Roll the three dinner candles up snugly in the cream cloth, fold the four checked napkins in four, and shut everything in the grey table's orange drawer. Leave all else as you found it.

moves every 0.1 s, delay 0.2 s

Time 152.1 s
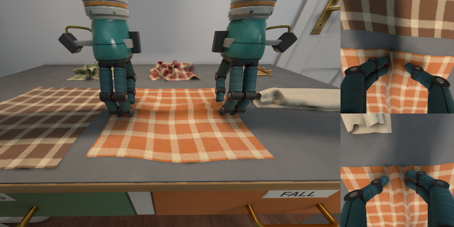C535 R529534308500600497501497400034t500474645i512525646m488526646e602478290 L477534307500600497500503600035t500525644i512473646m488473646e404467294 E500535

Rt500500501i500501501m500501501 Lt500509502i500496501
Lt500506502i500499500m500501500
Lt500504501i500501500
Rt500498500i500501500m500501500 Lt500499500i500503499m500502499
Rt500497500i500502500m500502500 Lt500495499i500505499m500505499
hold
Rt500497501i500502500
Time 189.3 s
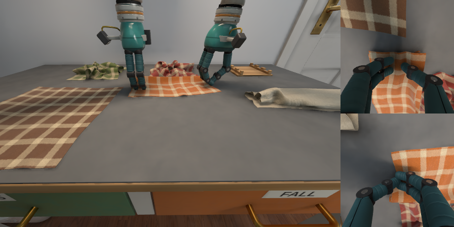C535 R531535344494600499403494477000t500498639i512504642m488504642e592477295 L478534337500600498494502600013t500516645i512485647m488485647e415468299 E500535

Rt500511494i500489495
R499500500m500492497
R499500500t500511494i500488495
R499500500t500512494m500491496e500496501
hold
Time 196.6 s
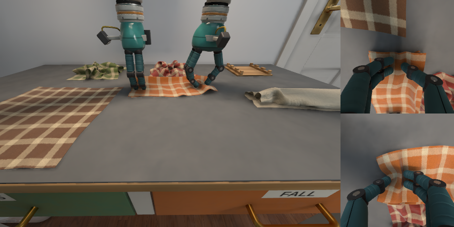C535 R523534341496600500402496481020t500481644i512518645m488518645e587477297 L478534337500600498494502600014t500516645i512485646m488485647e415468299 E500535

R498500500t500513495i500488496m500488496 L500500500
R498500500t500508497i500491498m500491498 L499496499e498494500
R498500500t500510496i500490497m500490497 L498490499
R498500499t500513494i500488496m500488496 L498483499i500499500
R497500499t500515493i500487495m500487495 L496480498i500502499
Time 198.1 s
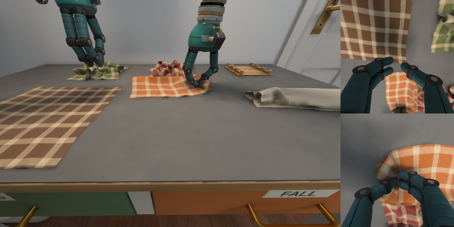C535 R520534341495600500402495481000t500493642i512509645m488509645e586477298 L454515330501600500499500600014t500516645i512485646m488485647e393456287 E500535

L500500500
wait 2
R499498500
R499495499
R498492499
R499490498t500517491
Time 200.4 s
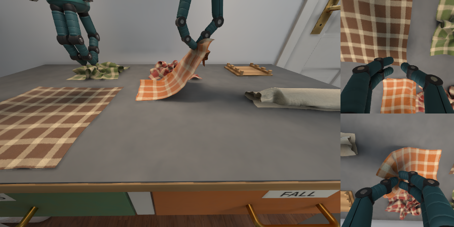C535 R515507332500600500401500488000t500494642i512510645m488509645e582464300 L452515330500600500500500600014t500516645i512485646m488485647e391456285 E500535

R492470491e497472500
R491468489500502500500e496470499
R492466488e495468498
R495467488499502501500e498468496
R502470488499503501500e504473494
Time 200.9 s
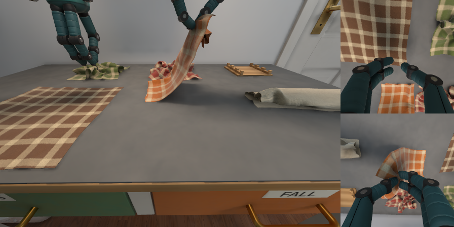C535 R512496328500600501400500490000t500494642i512510645m488509645e581452300 L452515330500600500500500600014t500516645i512485646m488485647e391456285 E500535

R510471487500504500500e509480493
R518471485500504500500e518476488
R525474485500504500500e524478486
R530479484500503500500e527485484
R531486484499502500500
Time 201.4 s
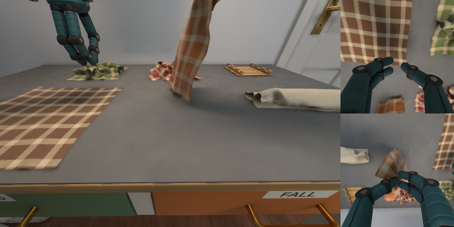C535 R515479321500600500400500496000t500494642i512510645m488509645e584438296 L452515330501600500500500600014t500516645i512485646m488485647e391456285 E500535

R532494484
R532498484
R534500483
R536500482
R539500481500500499500
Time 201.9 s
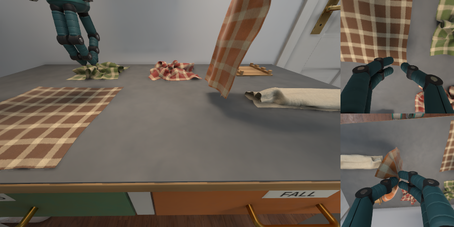C535 R532472313499600500400499499000t500494642i512510645m488509645e600434288 L452515330501600500500500600014t500516645i512485646m488485647e391456285 E500535

R540501481e533499468
R540500482
R540500483
R539500484
R538500485
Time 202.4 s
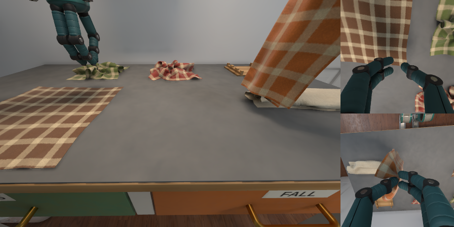C535 R553472303500600500400500499000t500494642i512510645m488509645e619434272 L452515330501600500500500600014t500516645i512485646m488485647e391456285 E500535

R537500487
R535500489
R533500491
R532501493
R533502493
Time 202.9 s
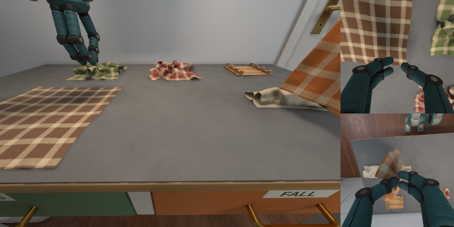C535 R573472296499600500400499499000t500494642i512509645m488509645e631435251 L452515330501600500500500600014t500516645i512485646m488485647e391456285 E500535

R533503493
R533504494
R533505494
R532505494
R532506494500500499500
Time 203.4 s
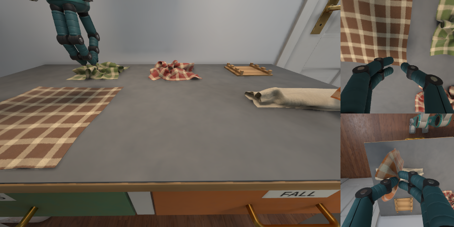C535 R590473292499600500400499499000t500494642i512510645m488509645e635435233 L452515330501600500500500600014t500516645i512485646m488485647e391456285 E500535

R530506495
R528505496
R527505496
R525505496
R522505496
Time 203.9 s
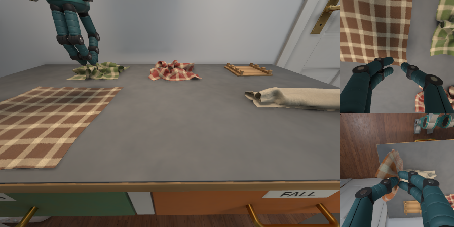C535 R607477289500600500400500499000t500494642i512509645m488509645e636433220 L452515330501600500500500600014t500516645i512485646m488485647e391456285 E500535

R519504497
R515504497
R512503498
R507501499
hold
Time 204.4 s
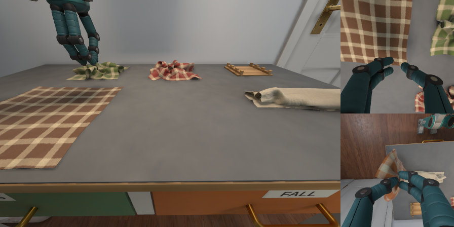C535 R620479287500600500400500499000t500494642i512509645m488509645e635432214 L452515330500600500500500600014t500516645i512485646m488485647e391456285 E500535

hold
R500500500
E498500
E482496
E454489
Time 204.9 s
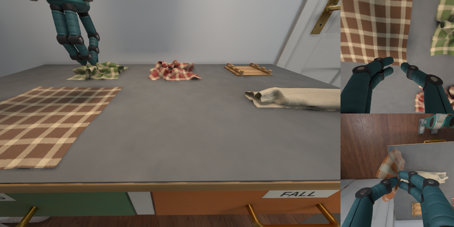C535 R622480287500600500400500499000t500494642i512509645m488509645e635432213 L452515330500600500500500600014t500516645i512485646m488485647e391456285 E500535

E420480
E390472
E372468
E369467
E382470
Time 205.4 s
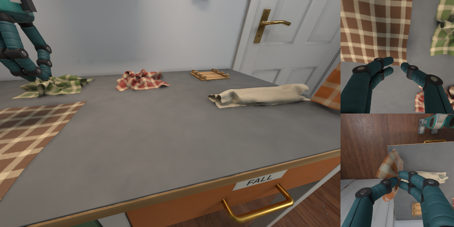C532 R606481311500600500402500478000t500494642i512509645m488509645e634433242 L430516316500600500478500598014t500516645i512485646m488485647e381456260 E484531

E408477
E444486
hold
hold
hold
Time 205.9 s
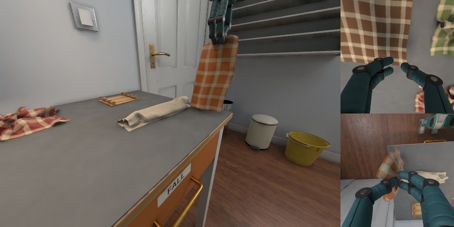C523 R542482354500600500434500425000t500494642i512509645m488509645e605434315 L396517256500600500425500566014t500516645i512485646m488485647e389458181 E450523

hold
hold
hold
R499500499
R495501493
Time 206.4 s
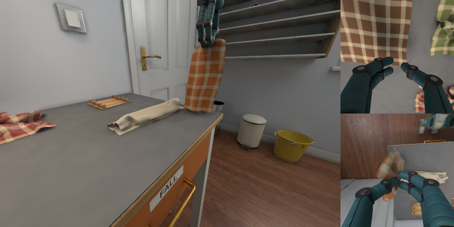C522 R531482359500600500438500422000t500494642i512509645m488509645e597434323 L391517253500600500422500562014t500516645i512485646m488485647e388458178 E448522

R489503486e498503504
R484504481e496504506
R482504478
R482505477
R482506477
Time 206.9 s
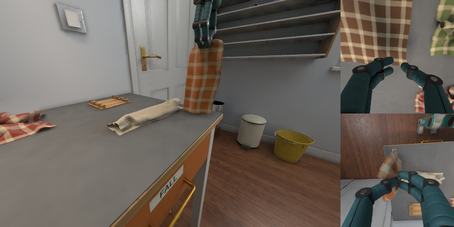C522 R527483354500600500438500422000t500494642i512509645m488509645e596435324 L391517253500600500422500562014t500516645i512485646m488485647e388458178 E448522

R482509478
R483512479
R484515480
R483517480
R484518481
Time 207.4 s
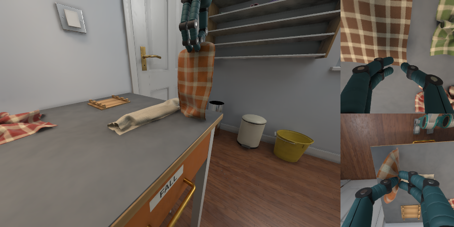C522 R517487341500600500438500422000t500494642i512509645m488509645e591436328 L391517253500600500422500562014t500516645i512485646m488485647e388458178 E448522

R486519483
R487519484
R488518485
R489519485
R489520486
